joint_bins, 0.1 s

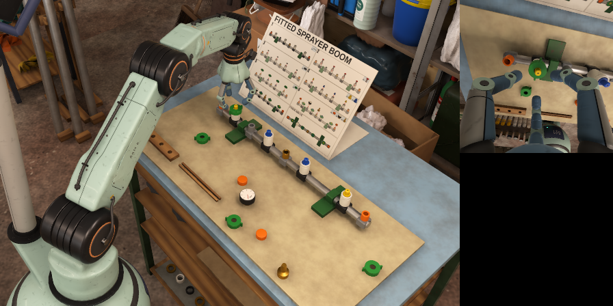R joints -21 43 59 -2 71 131, 587 223 129, 0 1 -100, -34 -94 -1, 54, tips 0 -35 147, 30 17 146, -30 18 147. Torso joints 280. Base. Camera -195 -682 1104, 46 54 -71, 76 -65 0

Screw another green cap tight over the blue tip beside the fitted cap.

126 122 138 128 124 98 93 128 126 128 130 129 128 126 129 128 128 128 128 128
